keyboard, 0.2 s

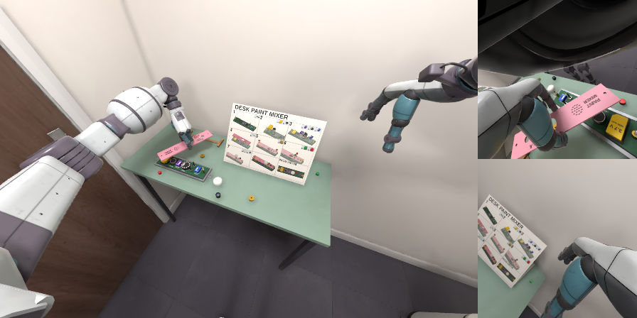R 393 277 367, 0 100 0, 16 0 99, 119, tips 21 -14 152, 30 130 154, 6 130 155. L -264 537 598, 0 100 2, -63 -1 78, 33, tips 22 -22 153, 22 -94 154, 9 -56 78. Base. Head 9 48. Camera 646, 0 74 67, 100 0 0

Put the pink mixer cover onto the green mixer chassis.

L> a7 s19 e15 x15
